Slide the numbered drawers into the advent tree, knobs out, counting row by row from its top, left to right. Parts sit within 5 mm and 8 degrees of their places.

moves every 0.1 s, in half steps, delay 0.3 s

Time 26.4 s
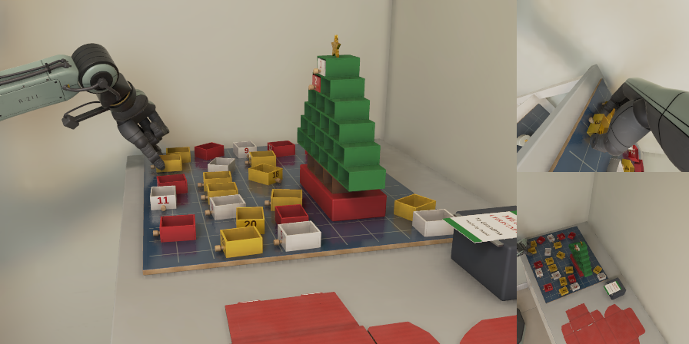C518 R442577526549587509483500599023t520525648i520583650m508552586r487548576e347534454

R567442435500502494500
R578444424500504494500m500500496r500501497
R582446420501504491500
R584446419501504491500m500501497r500501497
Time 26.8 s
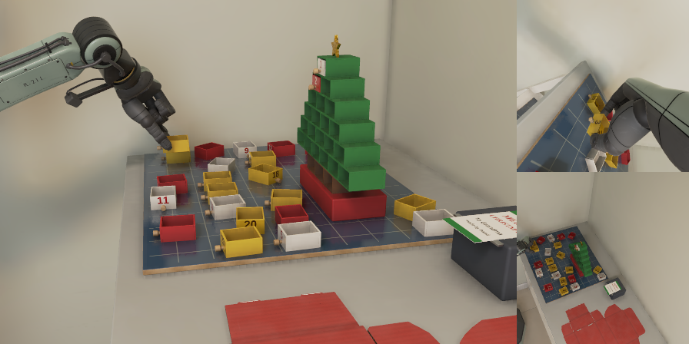C518 R448565521551586509484500599023t520526648i520583650m508552581r487548572e351534456

R583448417501504491500
R585450417500506489500
R586450419498506490500m500501499r500502499
R586450419498506490500
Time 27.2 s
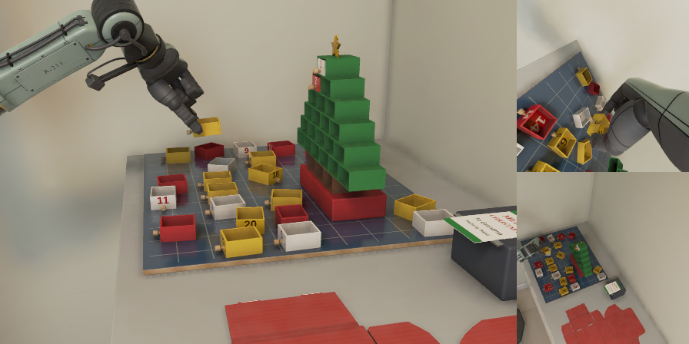C518 R468551502557582509486499599023t520526648i520583650m508553576r487550569e363533457

R587452420500504489500
R586452423501504491500
R582456431500504494500
R579462443500504494500
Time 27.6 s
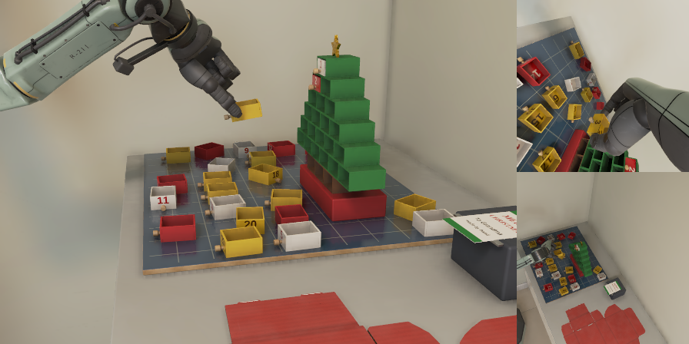C518 R485541485562578507489500599024t520526648i520583650m508554575r487552567e379530455

R557478469
R529492493
R512498502
hold
